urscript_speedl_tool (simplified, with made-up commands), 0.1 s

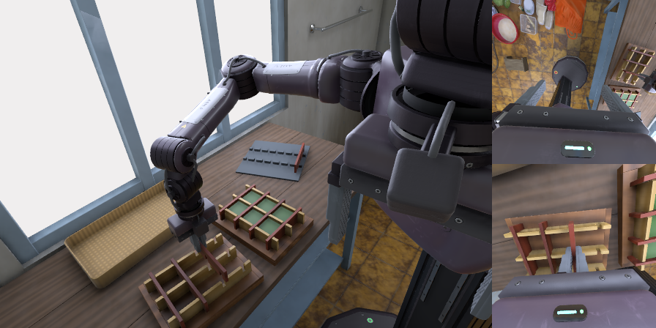R -173 602 517, 0 100 1, 78 -1 63, 7. L 118 229 167, 0 100 0, -75 0 66, 110. Base. Camera 714, -5 57 82, 100 9 0

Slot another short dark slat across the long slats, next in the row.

right: speedl(in_tool([-0.004, -0.005, 0.002, 0.00, 0.00, 0.00]), a=5)
right: rq_move(255)
left: speedl(in_tool([-0.006, 0.000, -0.002, 0.00, 0.00, 0.00]), a=5)
left: rq_move(0)
set_base([0.000, 0.000, 0.00])
